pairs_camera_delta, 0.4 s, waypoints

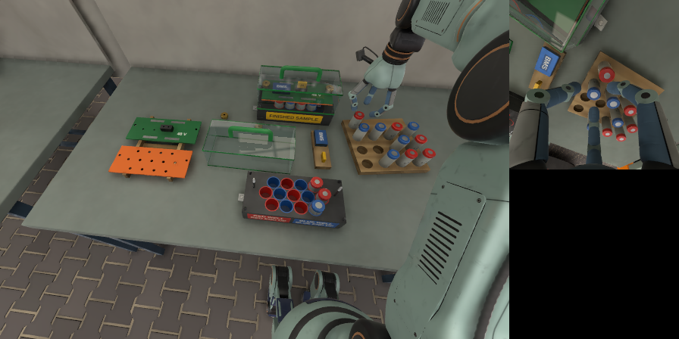R 338 -192 619, 0 52 85, 100 -2 1, 45, tips 0 -31 146, 26 15 147, -26 15 147. Base. Camera 1417, 0 -51 -86

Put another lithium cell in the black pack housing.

position x=+14 y=-5 z=+42 rotation rx=+0.5 ry=-0.3 rz=-0.4 grip=+1 thumb thumb_x=+0 thumb_y=+0 thumb_z=+0 index index_x=+0 index_y=+0 index_z=+0 middle middle_x=+0 middle_y=+0 middle_z=+0 | base forward=+0 left=+0 turn_left=+0.0
